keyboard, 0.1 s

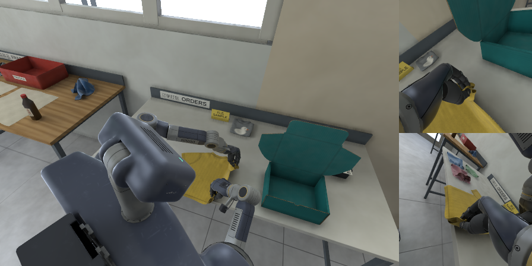R 102 866 534, -13 98 16, -65 -21 74, 0, tips 15 39 125, 22 52 126, 3 49 126, -12 47 122, -28 49 109. L 216 831 701, 20 95 -23, -74 0 -67, 2, tips 15 -40 122, 21 -57 125, 4 -57 124, -13 -54 121, -28 -56 109. Base. Camera 923, 2 66 75, 100 -4 0

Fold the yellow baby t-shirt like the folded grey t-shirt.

R> a1 w1 k1 l1 L> a7 r3 w3 k1 q2 l2 x2
